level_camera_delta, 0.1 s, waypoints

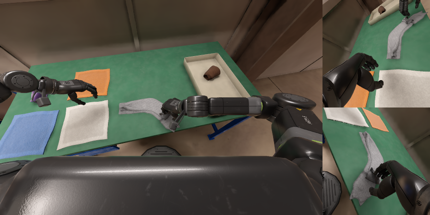R 45 521 240, 3 100 -2, -71 4 71, 42, tips 15 18 124, 21 75 125, 4 75 125, -12 76 122, -28 78 109. L -363 455 297, 1 100 0, -72 1 -69, 46, tips 15 -16 124, 21 -77 125, 4 -77 125, -13 -78 122, -28 -80 109. Base. Head 0 60. Camera 1407, 0 88 48, 100 0 0

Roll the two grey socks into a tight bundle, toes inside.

R520515480503500504499t500500500i500500500m500500500r500500500l500500500 L499500501500499500499t500499500i500500500m500500499r500500500l500500500 B500500500 E501499
